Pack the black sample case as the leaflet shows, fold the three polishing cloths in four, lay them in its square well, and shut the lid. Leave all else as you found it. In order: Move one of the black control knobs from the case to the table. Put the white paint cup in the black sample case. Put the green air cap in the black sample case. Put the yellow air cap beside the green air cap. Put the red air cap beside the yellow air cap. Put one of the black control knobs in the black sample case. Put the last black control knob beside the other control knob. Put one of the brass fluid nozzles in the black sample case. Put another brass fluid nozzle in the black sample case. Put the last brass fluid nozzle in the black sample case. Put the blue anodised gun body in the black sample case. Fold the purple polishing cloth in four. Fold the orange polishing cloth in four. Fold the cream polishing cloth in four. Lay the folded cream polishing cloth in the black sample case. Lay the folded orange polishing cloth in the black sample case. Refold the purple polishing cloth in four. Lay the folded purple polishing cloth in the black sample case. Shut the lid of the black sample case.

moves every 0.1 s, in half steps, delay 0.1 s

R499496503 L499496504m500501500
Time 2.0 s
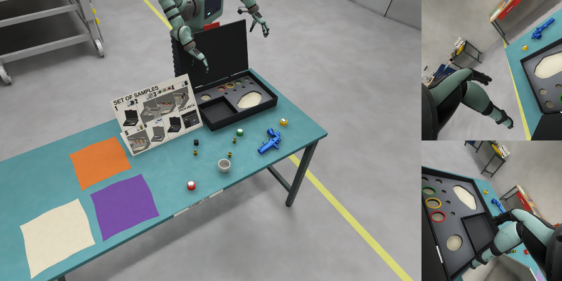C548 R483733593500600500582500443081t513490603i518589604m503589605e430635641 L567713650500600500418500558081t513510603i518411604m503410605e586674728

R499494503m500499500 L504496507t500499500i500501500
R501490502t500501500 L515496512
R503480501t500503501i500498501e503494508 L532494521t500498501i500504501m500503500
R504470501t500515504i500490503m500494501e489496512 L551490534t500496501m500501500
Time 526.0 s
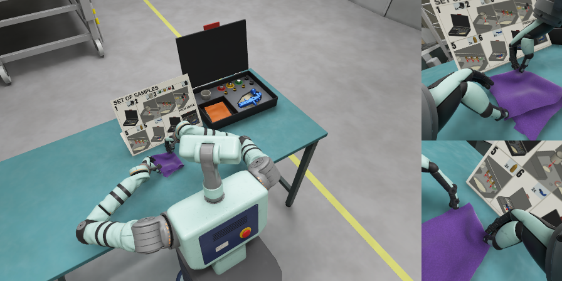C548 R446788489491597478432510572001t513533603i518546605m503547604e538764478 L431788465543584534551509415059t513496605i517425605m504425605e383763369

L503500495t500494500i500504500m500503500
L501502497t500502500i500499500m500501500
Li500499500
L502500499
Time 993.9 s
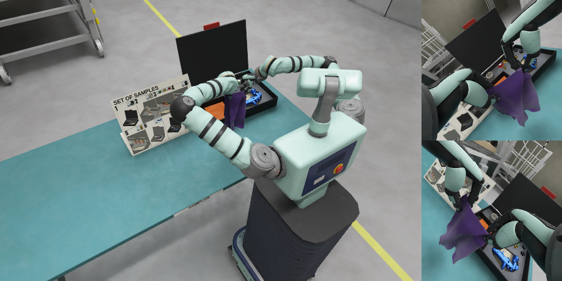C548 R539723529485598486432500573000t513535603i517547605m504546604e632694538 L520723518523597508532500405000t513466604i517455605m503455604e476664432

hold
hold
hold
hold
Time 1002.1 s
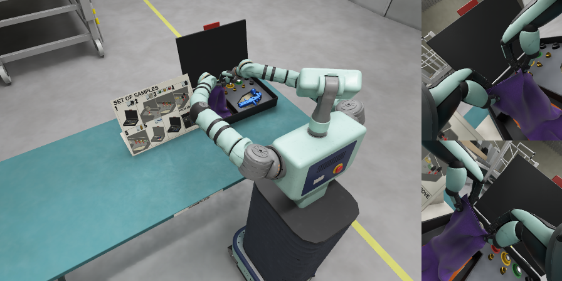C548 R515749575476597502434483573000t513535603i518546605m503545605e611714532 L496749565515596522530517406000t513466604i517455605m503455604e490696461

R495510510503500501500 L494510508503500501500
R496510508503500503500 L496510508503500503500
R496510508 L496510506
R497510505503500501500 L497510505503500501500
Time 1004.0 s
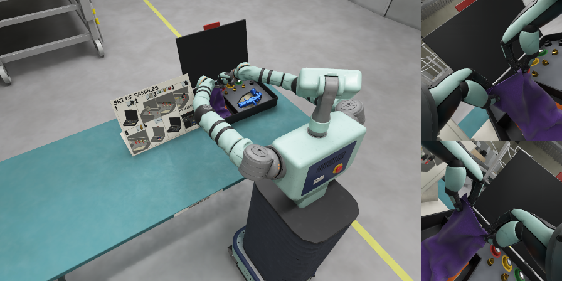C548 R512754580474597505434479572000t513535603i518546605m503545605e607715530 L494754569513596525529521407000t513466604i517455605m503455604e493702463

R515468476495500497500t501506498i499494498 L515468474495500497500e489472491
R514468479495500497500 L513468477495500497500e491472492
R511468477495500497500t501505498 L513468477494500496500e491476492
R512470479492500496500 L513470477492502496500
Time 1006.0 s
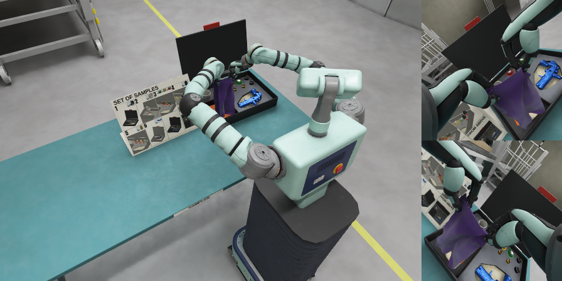C548 R526723556483598489433497575000t513535603i518546605m503545604e622700537 L508723545522597509530502405000t513466603i517455605m503455604e482674448

R520478466497500499500t501505498e513478502 L520476464497500499500e499476484
R520484466t501507497i500493497m500498499 L518484467
R518490467t501509497i500492497m500497499 L518492467
R517496469t501511496i499491497 L519496468
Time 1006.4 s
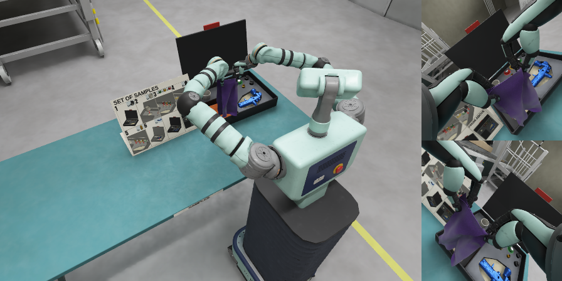C548 R530719548484598487434498575000t513535603i518546605m503545604e626695537 L512719538523597507530500405000t513466603i517455605m503455604e480669443

R517498469t501505498i499495498m500499499 L517498469
R517502469 L517502469
R518508471499500498500t501506498 L516508472
R515518476 L513518475
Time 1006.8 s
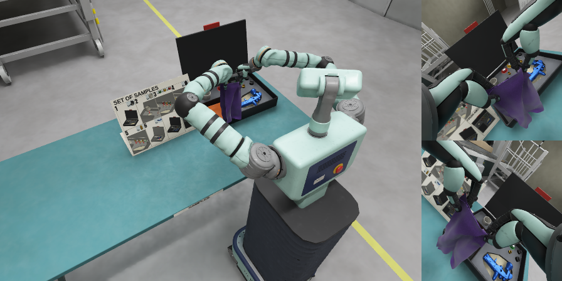C548 R534720542484598487434499575000t513535603i518546605m503545604e629694538 L516719531523597507530500405000t513466603i517455605m503455604e479667439

R510528480 L510528480
R508536485 L508536487
R505540490 L505540490
R503538497 L503538495
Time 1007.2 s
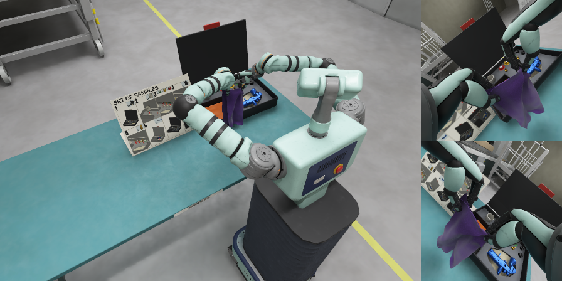C548 R536726537484598487434499575000t513535603i518546605m503545604e632697538 L518726527523597507530500405000t513466603i517455605m503455604e477669438

R500534500 L500536500
R497528503 L499530503
R497524505 L497524503
R499516503 L499516503
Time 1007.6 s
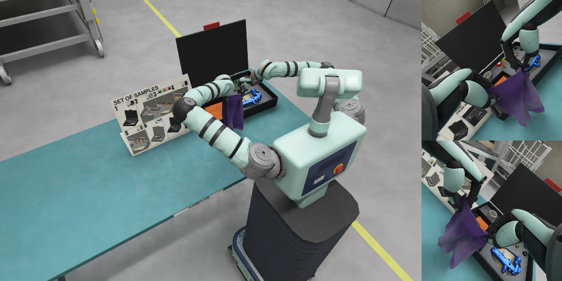C548 R536734538484598487434499575000t513535603i518546605m503545604e632703538 L518735527523597507530500405000t513466603i517455605m503455604e477673440

R500510500 L501510502
R502504499 L500502500
hold
hold
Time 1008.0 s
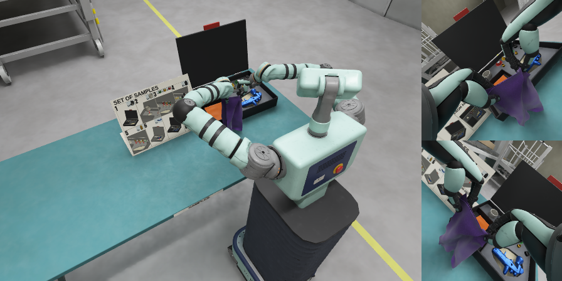C548 R536738539484598487434499575000t513535603i518546605m503545604e632705538 L517738528523597507530500405000t513466603i517455605m503455604e476675441

hold
hold
L500498500
hold
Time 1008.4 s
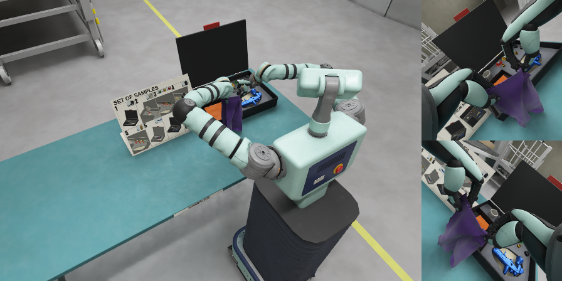C548 R536738539484598487434499575000t513535603i518546605m503545604e632705538 L517737528523597507530500405000t513466603i517455605m503455604e476675441

hold
hold
hold
hold
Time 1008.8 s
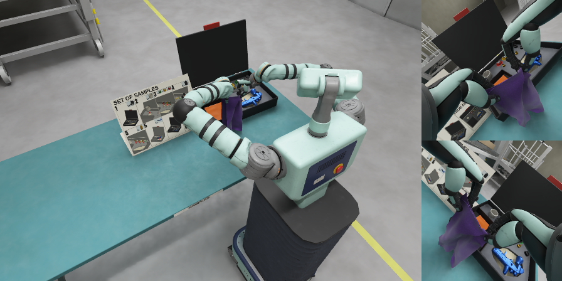C548 R536738539484598487434499575000t513535603i518546605m503545604e632705538 L517738528523597507530500405000t513466603i517455605m503455604e477675441

hold
R496502508 L496502508
R490508516503500501500 L492506515503500501500
R489510518 L491508518
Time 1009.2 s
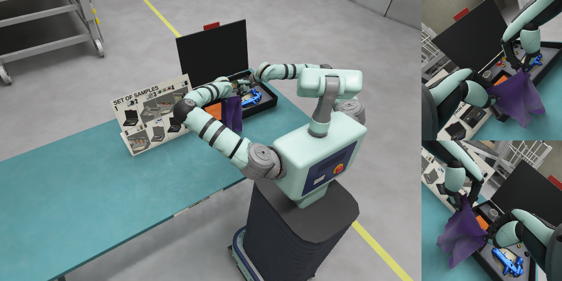C548 R535738540484598487434499575000t513535603i518546605m503545604e632705538 L517738530523597507530500405000t513466603i517455605m503455604e477676442

R491508518 L489510518503500501500
R490508516503500501500 L490508516e506506511
R490508516 L490508516503500501500
R491508518503500501500 L491508518
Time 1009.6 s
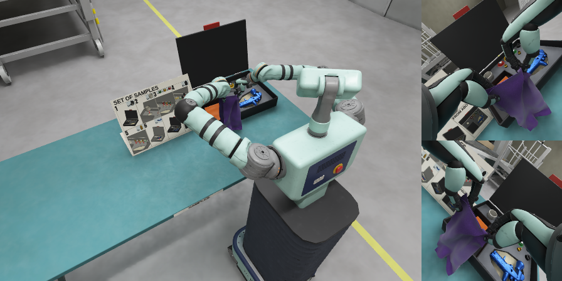C548 R533741544484598488434498575000t513535603i518546605m503545604e630707538 L514741533522597508530501405000t513466603i517455605m503455604e478678444

R489506518 L491508518503500501500
R489508518503500503500 L489506516504500501500
R491508518 L489506516504500501500
R490506516505500503500 L491508518503500503500
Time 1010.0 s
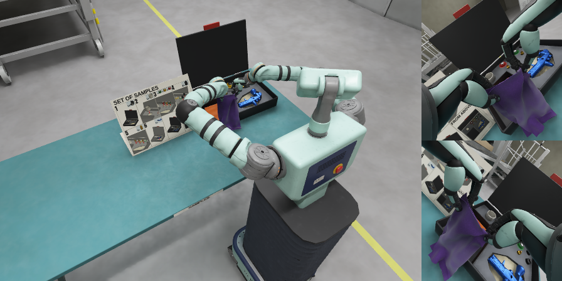C548 R530744549483598490434496575000t513535603i518546605m503545604e628709537 L511743538522597510530504405000t513466603i517455605m503455604e478680446

R489506518 L489506518503498503500
R489506518503500503500 L489506518505498503500
R489506518503500503500 L491506518
R489506518504500501500 L489506518504500501500
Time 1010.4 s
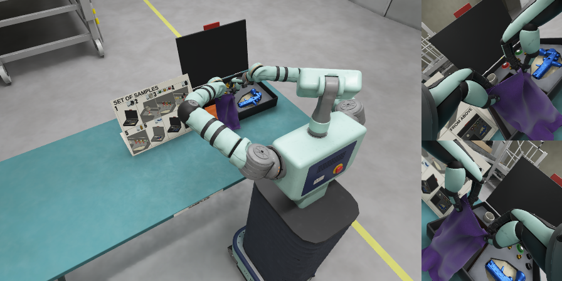C548 R527746554481598493434493574000t513535603i518546605m503545604e626711537 L509746543520597513530506405000t513466603i517455605m503455604e479683449

R491506518504500501500 L489506518505500503500
R491506518503500503500 L489506518
R489506518503500503500 L489506518503500503500
R489506518505500503500 L491506518505500503500
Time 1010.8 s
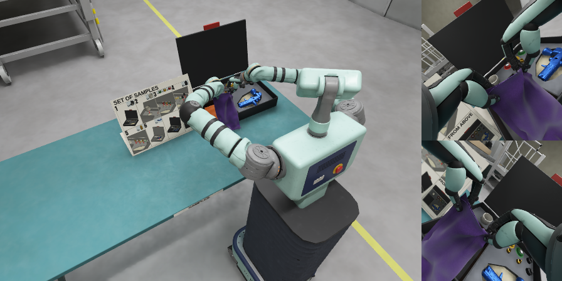C548 R524748558480598495434490574000t513535603i518546605m503545604e624713536 L506748548519597515530509405000t513466603i517455605m503455604e481686451

R492506520505500503500 L491506518
R491506518 L489506518504500501500
R489504518503500503500 L489504518505500503500
R489504518505500503500 L489504518
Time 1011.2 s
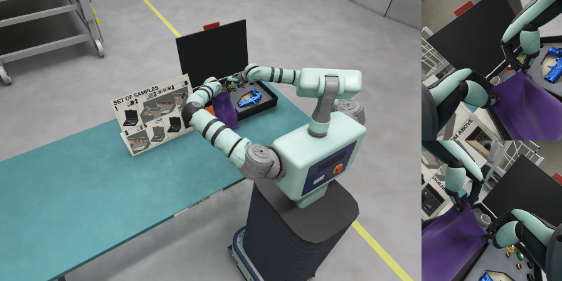C548 R522750563479598497433488574000t513535603i518546605m503545604e621714535 L503750553518597518529512405000t513466603i517455605m503455604e482690453

R489504518505500503500 L489504516503500503500
R489504518 L491504518505500503500
R491504518503500501500 L491504518505500503500
R492504515505500503500 L492504515
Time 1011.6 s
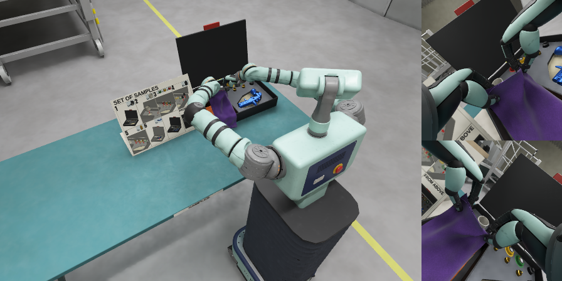C548 R519751568477597499434485573000t513535603i518546605m503545604e618715534 L501751558516597520529515405000t513466603i517455605m503455604e484693456

R494502513 L493502511503500501500
R494500508 L494502508
R497498505 L497500505503500501500
R500498500 L500498500
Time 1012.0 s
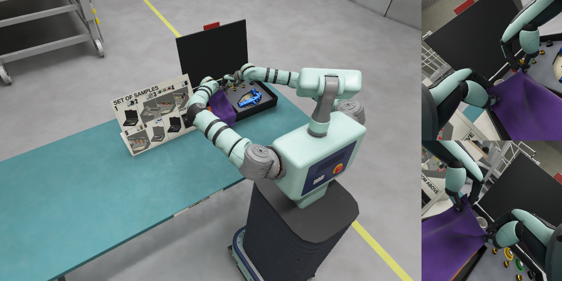C548 R517753571477597501434483573000t513535603i518546605m503545604e615716533 L499753561515597521529516406000t513466603i517455605m503455604e486695458

hold
hold
hold
hold
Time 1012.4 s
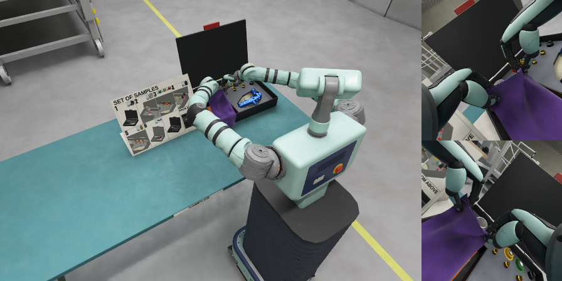C548 R517753571476597501434483573000t513535603i518546605m503545604e615716533 L499753561515596522529517406000t513466603i517455605m503455604e486695458

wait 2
R499502504503502501500 L499502503503498501500
R495506510505502503500 L494506508
R494508513505500503500 L495508510503500501500
R494508513505500503500 L495508510505500503500
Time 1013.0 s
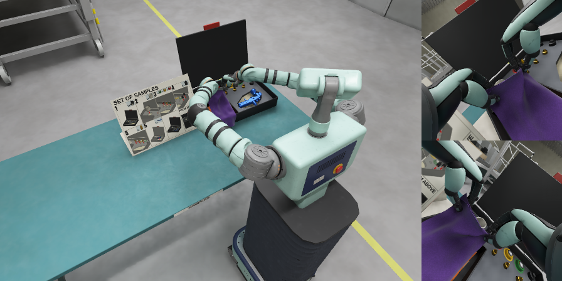C548 R516753572476597503434482573000t513535603i518546605m503545604e614716533 L498753562514596523529518406000t513466603i517455605m503455604e487697459

R495508510505500503500 L493508511505500503500
R495508510505500503500 L495508510505500503500
R496508512505500503500 L494508508505500503500
R495508510505500503500 L492506509505500503500
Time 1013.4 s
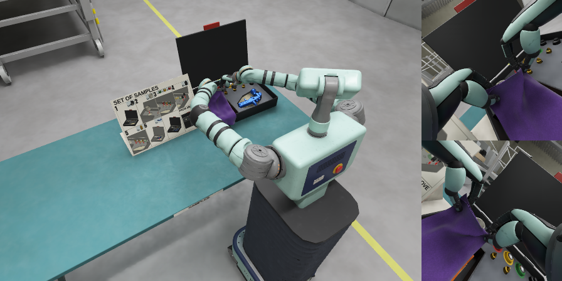C548 R514756576474596506435478572000t513535603i518546605m503545604e612718531 L496756566513596526529521407000t513466603i517455605m503455604e489700461

R495506510503502503500 L495506510
R495506510503502503500 L494506508503500503500
R495506510505500503500 L496506508505500503500
R496506508 L496506508
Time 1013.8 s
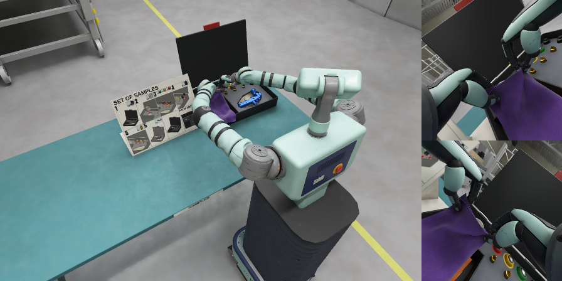C548 R513759579472596509436475572000t513535603i518546605m503545604e609719530 L494759569511595528528524407000t513466603i517455605m503455604e492703463

R496506508503500501500 L496506508503498501500
R496506508503500501500 L496506508503500503500
R496504508503500501500 L497504505505500503500
R498502507503500503500 L497502503
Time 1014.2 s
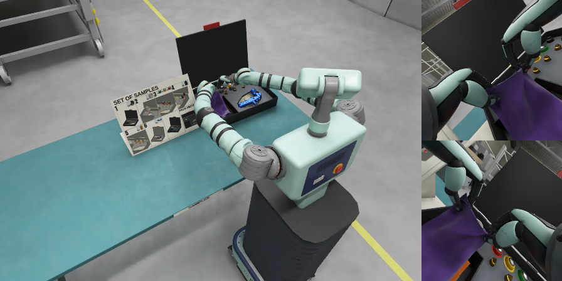C548 R511761582471595511436472571000t513535603i518546605m503545604e606719529 L493761571510595530528526408000t513466603i517455605m503455604e495707465

R499500503 L498500501
R500500500502500499500 L501500497
L501498496
hold
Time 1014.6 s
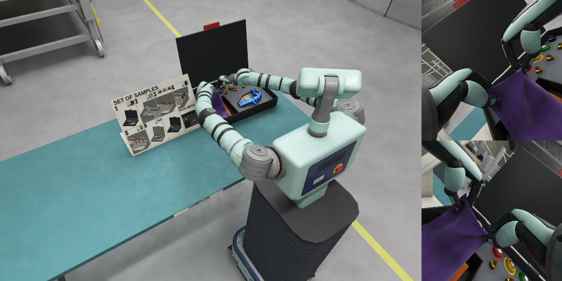C548 R510762584470595512436471571000t513535603i518546605m503545604e604720528 L492762573510594531528528408000t513466603i517455605m503455604e497709466

hold
hold
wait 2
R504496494 L506494492
hold
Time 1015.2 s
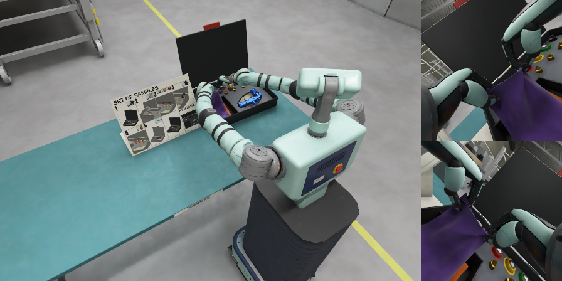C548 R510762584470595512436471571000t513535603i518546605m503545604e604720528 L492762573510594532528528408000t513466603i517455605m503455604e498709466

hold
hold
R501490497 L501492491
R499484496 L501488491
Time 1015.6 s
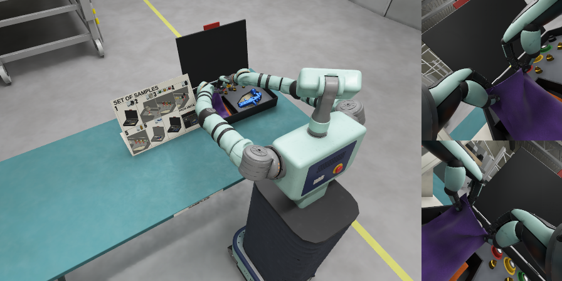C548 R510762583470595512436471571000t513535603i518546605m503545604e605720528 L492762573510594532528528408000t513466603i517455605m503455604e497709466

R499482496 L502486493
R499482496 L502486493501500502500
R499482498 L502488493
R499482498 L502488493
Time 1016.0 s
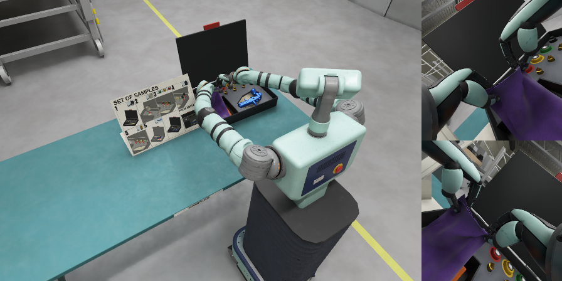C548 R510759583470595512436471571000t513535603i518546605m503545604e604718528 L492760572509594532528528408000t513466603i517455605m503455604e496707465

R499482496 L501486491
R499482496 L501486491
R499482496 L502488493500502500500
R499484496 L502490493e503498503
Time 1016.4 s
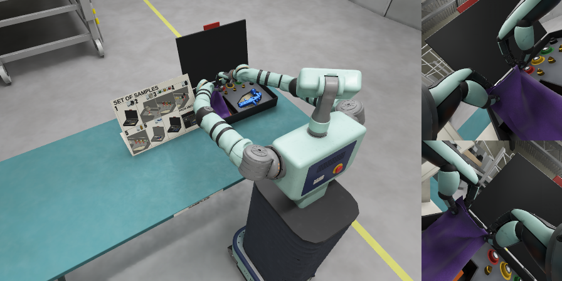C548 R509756584470595512436471571000t513535603i518546605m503545604e603717528 L491758572509594532528528408000t513466603i517455605m503455604e494705464

R499488498 Le505496503
R501492497 L503492495
L503494495
hold
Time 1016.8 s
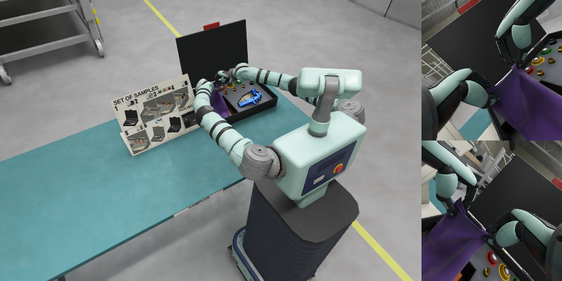C548 R508754584470595512436471571000t513535603i518546605m503545604e602715528 L491757572509594532527528408000t513466603i517455605m503455604e495704464

hold
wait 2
R506504494 L503502497
R510514492500502500500 L506510498503502501500
R510518492500504500500 L506514500503504501500
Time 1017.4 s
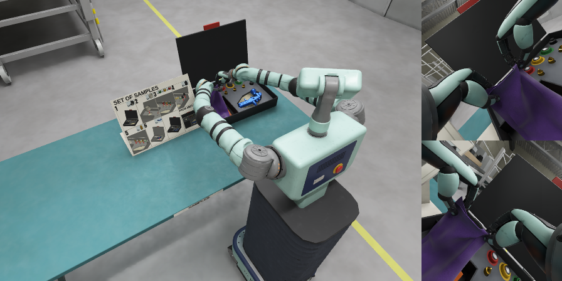C548 R509755584470595512436471571000t513535603i518546605m503545604e603716528 L491758572509594532527528408000t513466603i517455605m503455604e495705464

R510520492500504500500 L504516501
R510520492501504502500 L507514502502504499500
R510518492 L507512502
R510520492500502500500 L506514500503504501500
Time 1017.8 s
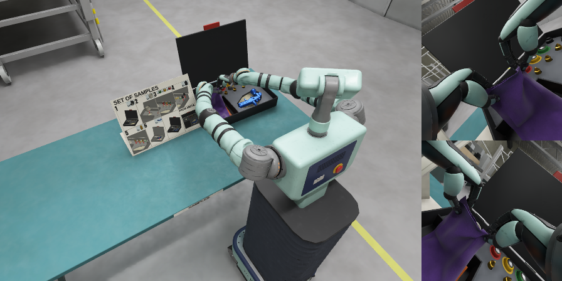C548 R510760583470594513438470573000t513535603i518546605m503545604e605719528 L492762574510594533524529408000t513466603i517455605m503455604e498709466

R510518491502504499500 L506512498
R509516489502504499500 L505512496501502502500
R509516489500504500500 L506510494500504500500
R510512484497504499500 L509508489499504498500
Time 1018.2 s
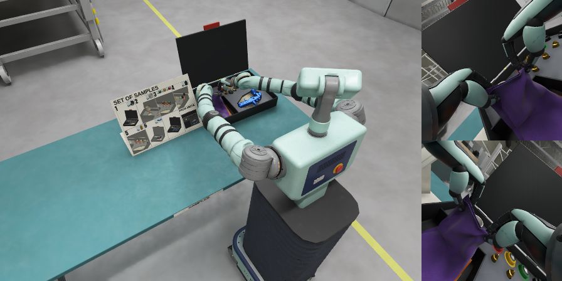C548 R512765582471594515440470574000t513535603i518546605m503545604e607723528 L493766575510594533522530407000t513466603i517455605m503455604e502714467

R511508482495504497500e504502501 L507506483497504499500
R510506478495506497500e505502503 L508504479496506499500
R509504476495506497500 L509502476495506497500
R509504476495504497500 L509502476495504497500
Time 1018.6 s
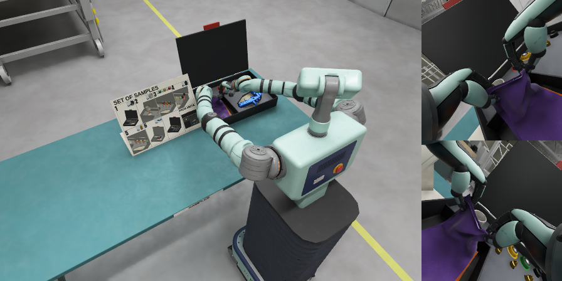C548 R514768578472595513443473577000t513535603i518546605m503545604e609724528 L494768572512594531519528406000t513466603i517455605m503455604e500715466

R509502476496504499500 L511500477495506497500
R509504476496506499500 L510502478495506497500
R510504478495506497500 L509502476495506497500
R510502478495506497500 L509502476495506497500
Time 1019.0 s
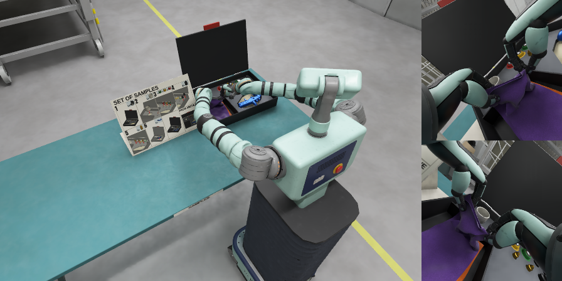C548 R516770573474596511446476581000t513535603i518546605m503545604e612726529 L495770568515595526515524404000t513466603i517455605m503455604e496715463

R508504479495504497500 L510504478495504497500
R508506479492504496500 L508504480493504498500
R508506479491504497500 L508504480491504499500
R506506481491502497500 L508504480492504496500
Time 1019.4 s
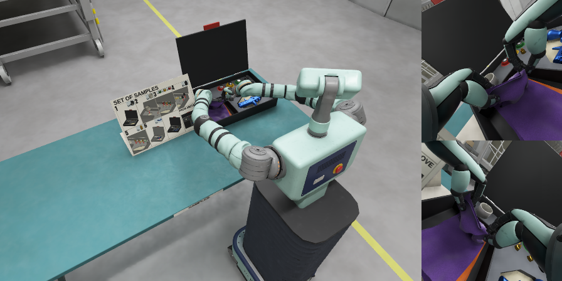C548 R517771568476597507449482584000t513535603i518546605m503545604e613728528 L497771564518596521512519402000t513466603i517455605m503455604e492714461

R506506481492502496500 L508506480492504496500
R506506481492504496500 L506506481491504497500
R506506481491504499500 L507506483491504497500
R505504484493502498500 L508504485493504498500
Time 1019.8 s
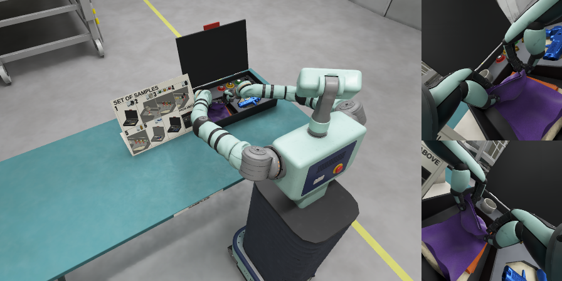C548 R519773565479598501450488586000t513535603i518546605m503545604e613729528 L498774560521597514509512401000t513466603i517455605m503455604e491715460

R506504485493502498500 L506502485493502498500
R505502490495502497500 L504502488
R504500492497502499500 L503500491497502499500
hold
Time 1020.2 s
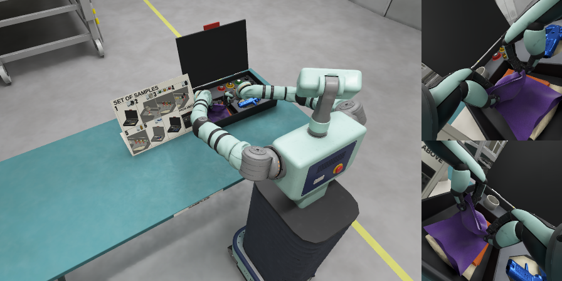C548 R519775562480598497452493587000t513535603i518546605m503545604e613730528 L499775558522597509508508401000t513466603i517455605m503455604e491716460

hold
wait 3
R499498498 L501496497
hold
hold
